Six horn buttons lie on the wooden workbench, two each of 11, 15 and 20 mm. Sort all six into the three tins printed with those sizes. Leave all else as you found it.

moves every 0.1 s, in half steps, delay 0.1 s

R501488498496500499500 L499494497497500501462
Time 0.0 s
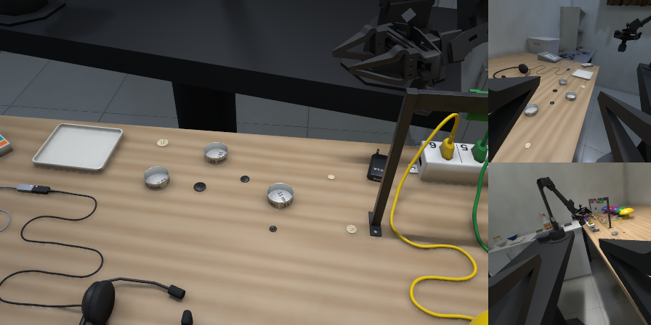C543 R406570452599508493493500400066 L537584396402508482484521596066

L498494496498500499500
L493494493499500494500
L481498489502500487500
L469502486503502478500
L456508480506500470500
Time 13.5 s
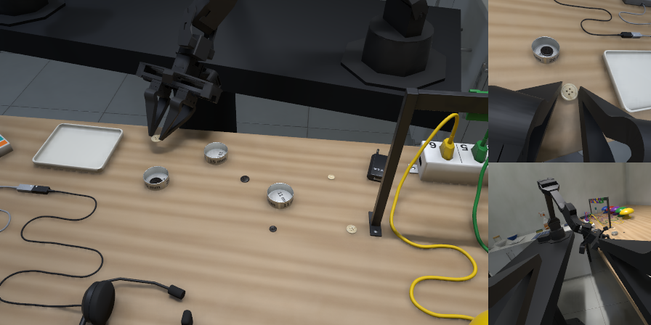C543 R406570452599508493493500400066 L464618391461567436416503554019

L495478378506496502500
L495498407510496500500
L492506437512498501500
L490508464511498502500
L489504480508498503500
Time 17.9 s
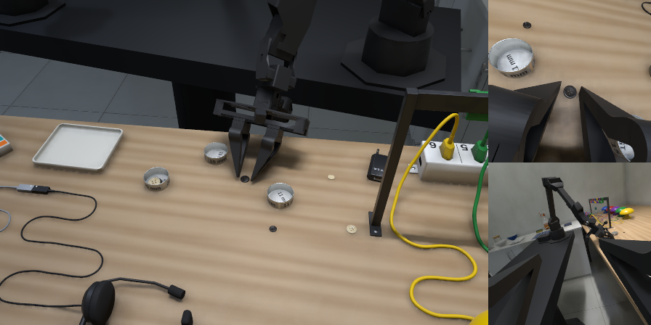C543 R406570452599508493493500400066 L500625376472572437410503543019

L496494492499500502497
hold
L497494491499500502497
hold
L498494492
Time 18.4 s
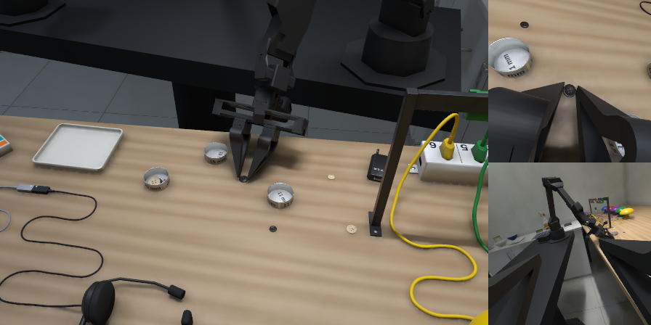C543 R406570452599508493493500400066 L500625377472572437410503543014

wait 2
L496476495495500504500
L490458500492500504500
L473436515487502508500
L450422534486502510500
L431440555492504509500
L424466562499504504500
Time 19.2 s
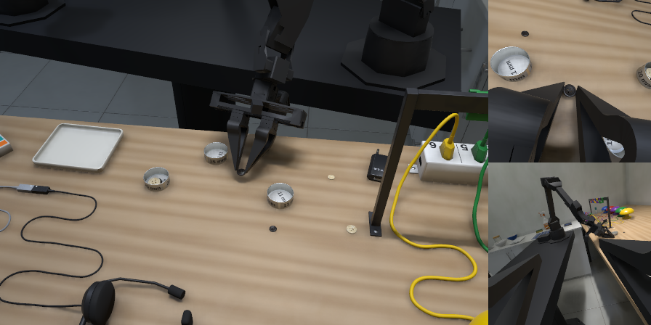C543 R406570452599508493493500400066 L497620379471569434410504544014

L428488553508504503500
L443506538512502501500
L465516520512498501500
L482514502509498501500
hold
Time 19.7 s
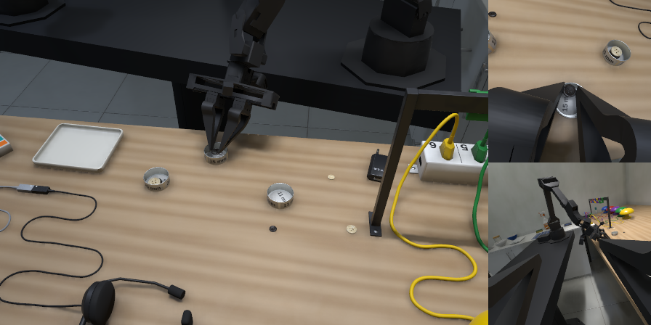C543 R406570452599508493493500400066 L488622389471574439411502545014

hold
L491490489499498504500
hold
L491486489498498503504
hold
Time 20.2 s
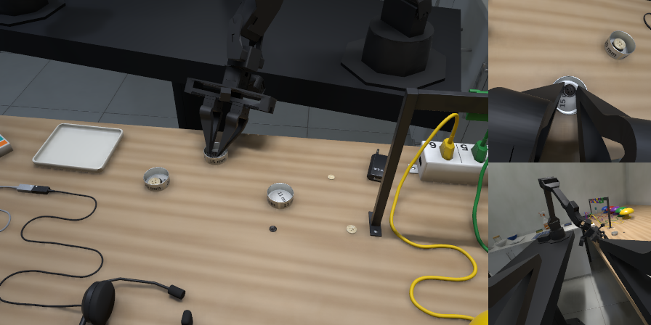C543 R406570452599508493493500400066 L488623389471575441411502545017

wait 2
L494486491
L493474496494500505500
L498458496490500508500
L509442480483498510500
L523430460479494513500
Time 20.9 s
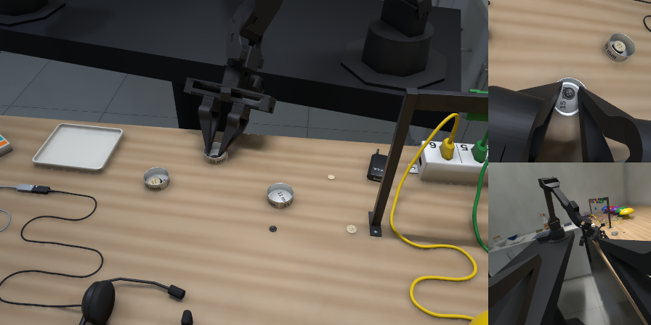C543 R406570452599508493493500400066 L488622388471574439410502544018

L538442434479488510500
L555458409481482506500
L561468392484480506500
L559472385486480507500
L559478385489482505500
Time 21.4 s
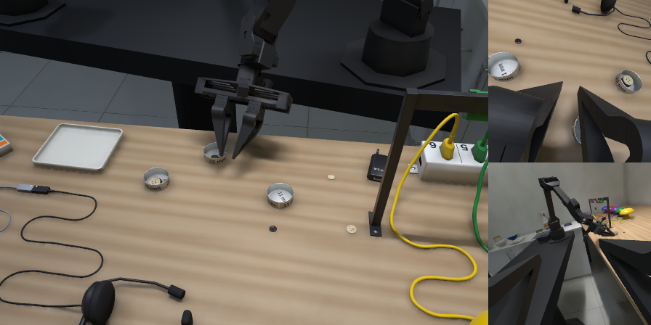C543 R406570452599508493493500400066 L496616375474566429407502536018

L554486385493484503500
L551494392499484502500
L546502403503486502500
L533510426507490500500
L520516446509494501500
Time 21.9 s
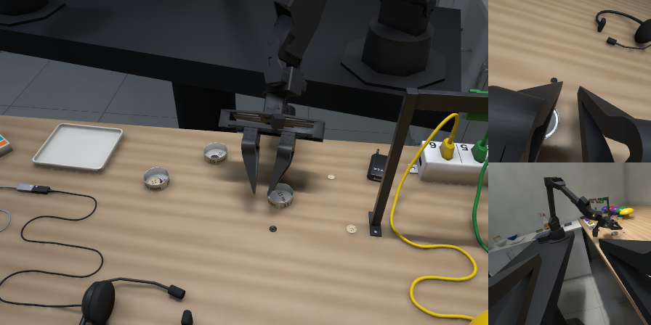C543 R406570452599508493493500400066 L508617356482566427403503526018

L506516466509496501500
L500510478
L496500485502498504500
hold
hold
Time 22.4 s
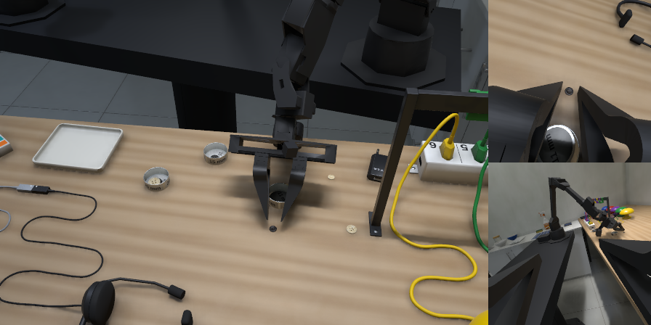C543 R406570452599508493493500400066 L510622352484571431403502524018

hold
L495488482499500502500
L493494478
L494496474501498503500
L495498475501498503500
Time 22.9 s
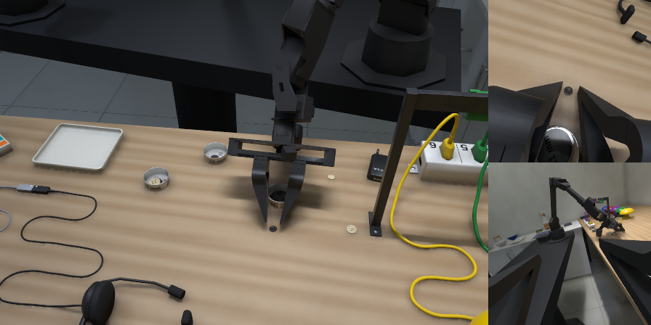C543 R406570452599508493493500400066 L510623351484572432403502524018

L496498481502498501500
L498500484
L496498488
L496496492499500502500
hold
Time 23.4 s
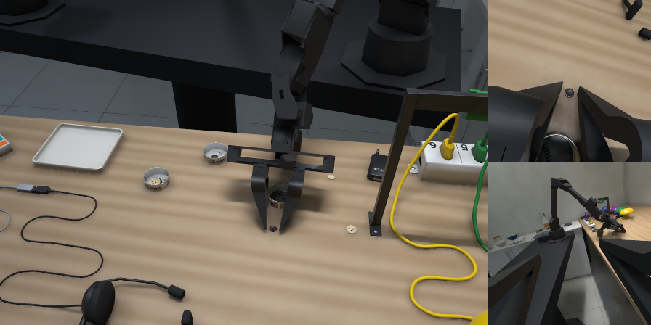C543 R406570452599508493493500400066 L510625350485573433403502524018

hold
L496494492499500502497
L496490492
L498490492497500501497
hold
L500490490497498501497
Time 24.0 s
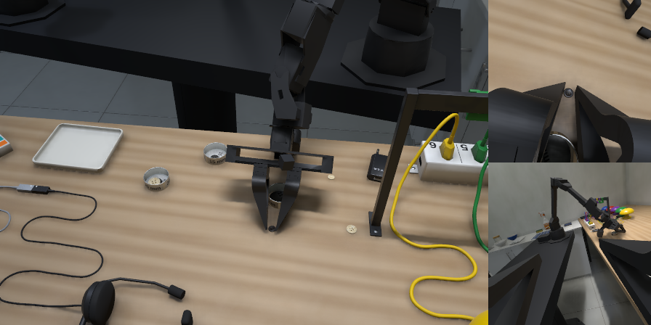C543 R406570452599508493493500400066 L509625351485573434403502525012

hold
hold
L498490492
hold
L498490492497500501496
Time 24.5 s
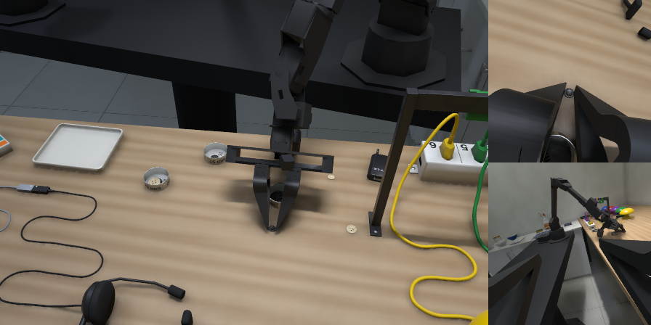C543 R406570452599508493493500400066 L510625350485573434403502524010

L498488492496500502509
L496472492493500503500
L495452497492500504500
L499436512488498504500
L501422530486498507500
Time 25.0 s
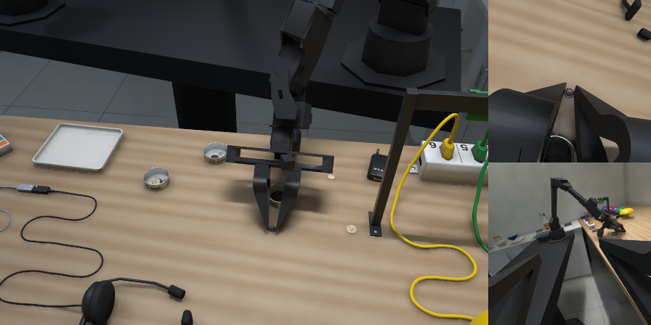C543 R406570452599508493493500400066 L510624350485573433403502524010

L504436551489498505500
L507460565497498505500
L507490561504500501500
L506512548510500500500
L505518528510500500500
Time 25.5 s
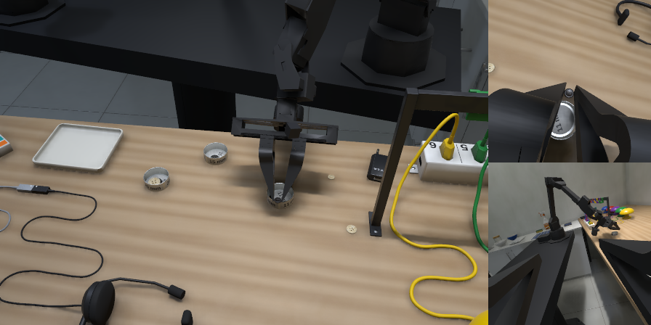C543 R406570452599508493493500400066 L512620361486572432402502522011

L505512511507498500500
L502506504
L503504499
L501498498
hold
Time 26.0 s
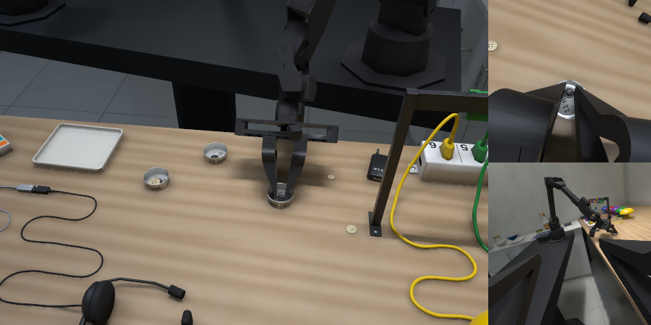C543 R406570452599508493493500400066 L513623363487575435402502521011

L501494498499500502510
L501494498499500502505
hold
L501494496
L501490496
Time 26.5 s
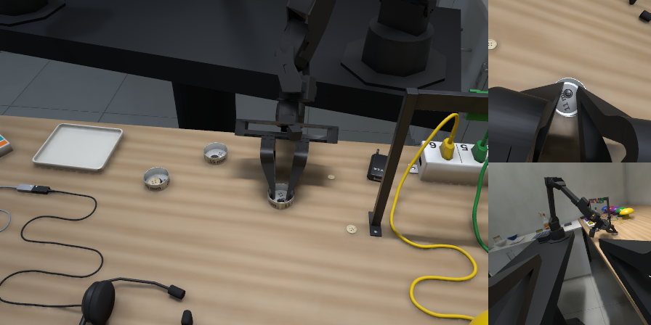C543 R406570452599508493493500400066 L513623363487575436402502522016

L497474493493500503500
L498456496488500504500
L513442509481500506500
L531434526476500508500
L557448544475498505500
L578464553479498503500
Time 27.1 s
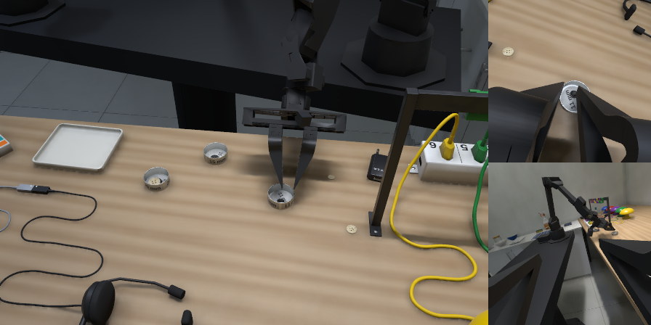C543 R406570452599508493493500400066 L519617366487569429402501519016

L584482555484496502500
L578492553490498500500
L562510540501498498500
L545522526507498497500
L530526513508498498500
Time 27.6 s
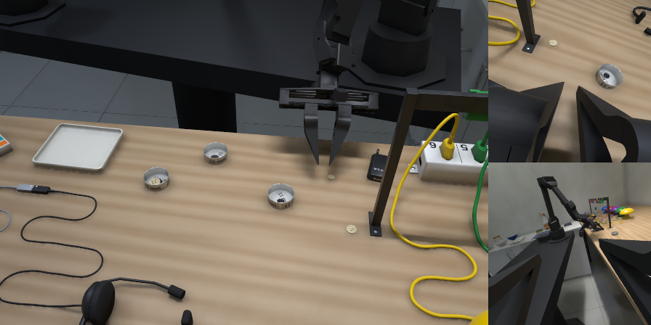C543 R406570452599508493493500400066 L533619377490568427401503517016

L518522505507498500500
L511516502
L507508500
hold
hold
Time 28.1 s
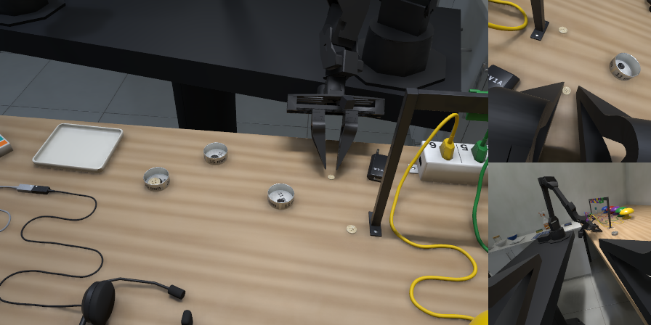C543 R406570452599508493493500400066 L535623378490570430401503517016

L502502489500498500504
L500504483503498499500
L499506480
L497504476502500501500
L498506482502500501500
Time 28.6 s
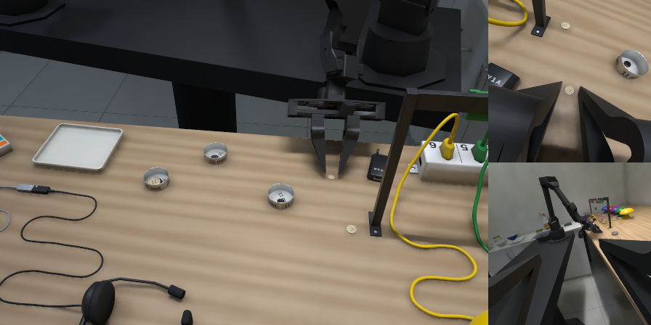C543 R406570452599508493493500400066 L535625377491572431401503517020

L497508486
L498504492500498500500
hold
L499504494
hold
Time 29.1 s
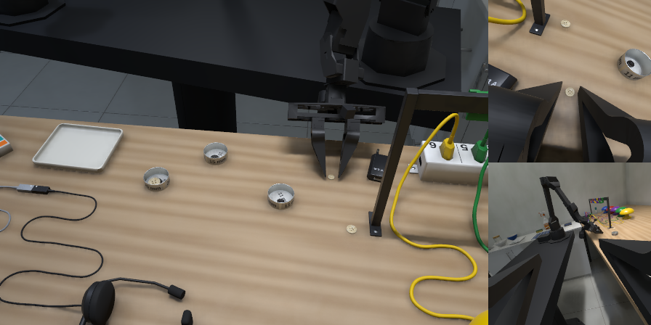C543 R406570452599508493493500400066 L535626376491573432401503517019

hold
L497500493500500500497
L496496492
L496496492499500502500
L498496492499498502497
hold
L501496491499498502497
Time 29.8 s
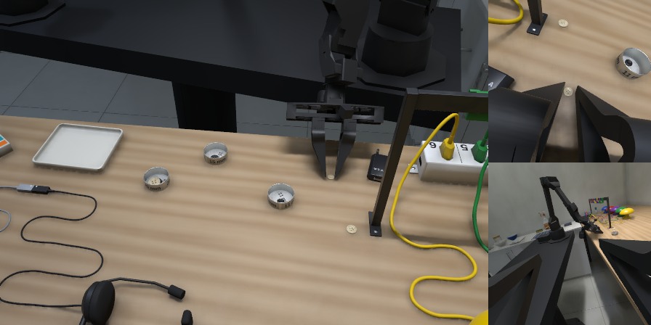C543 R406570452599508493493500400066 L534626376491573432402504517013

hold
L503496492499496502497
hold
hold
L496480495496500502500
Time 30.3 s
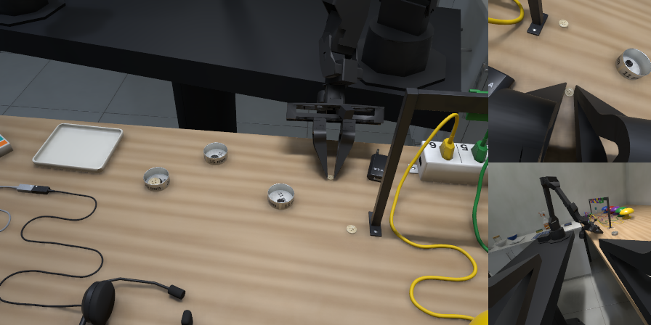C543 R406570452599508493493500400066 L535626376491573432401503517010

L490464493492502502500
L472440484485504504500
L448424470480504508500
L419434452484506509500
L398454440490506508500
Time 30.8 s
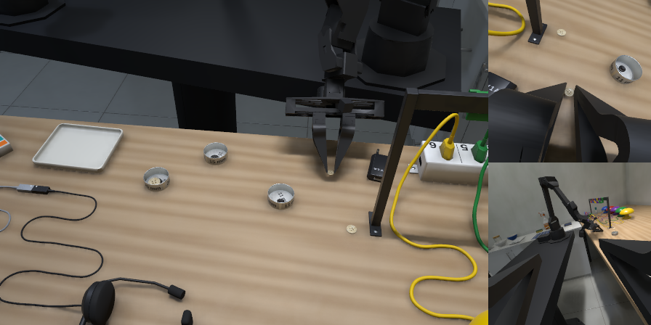C543 R406570452599508493493500400066 L532620375490569429402504518010

L395476438499506504500
L403496444508504503500
L426508452512502503500
L449516461513500506500
L470518473511498505500
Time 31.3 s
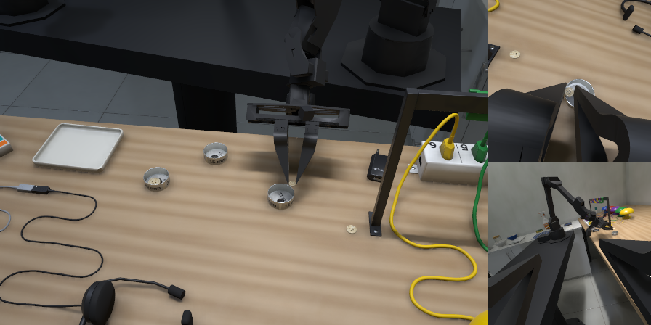C543 R406570452599508493493500400066 L515619365487572431403504522010

L486512478
L492502483
L493494486501498503500
hold
hold
